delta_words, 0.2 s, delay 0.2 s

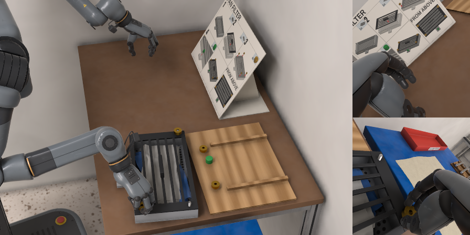R -111 1238 1030, 1 100 1, 67 0 -74, 16, tips 17 31 123, 25 63 124, 6 64 125, -14 43 56. L -137 1153 1681, -2 100 1, -99 -2 -11, 46, tips 17 -16 124, 26 -78 125, 6 -78 125, -15 -78 121. Base. Camera 1307, -1 66 75, 100 1 0

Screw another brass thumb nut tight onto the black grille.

R right 1 up 4 cw 47 close 15t504531486i499485495m500483492r500500500 L left 1 open 1t500501500i500500500m500499499r500500500 B500500500
